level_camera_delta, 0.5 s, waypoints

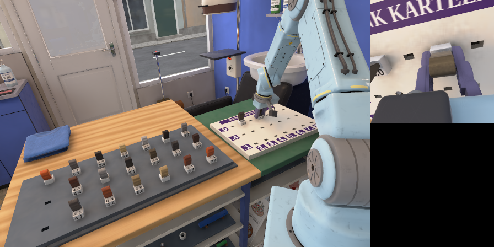R 273 456 850, -10 97 24, 91 -1 40, 25. Base. Camera 495, -5 48 88, 99 10 0

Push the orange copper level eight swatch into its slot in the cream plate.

R498499499500500501515 B500500500
